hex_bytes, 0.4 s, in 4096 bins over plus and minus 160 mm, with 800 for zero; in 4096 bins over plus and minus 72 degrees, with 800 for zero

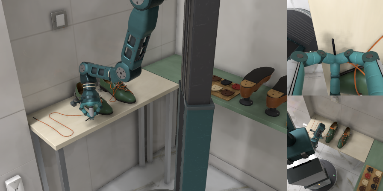R -264 904 1386, -3 100 7, -18 -7 98, 0, tips 0 -7 137, 7 4 137, -7 4 136. Base. Camera 934, -1 49 87, 100 1 0

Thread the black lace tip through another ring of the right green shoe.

7B697374660A85643BFFF8008008008007F37F380D7FA7F4800800800
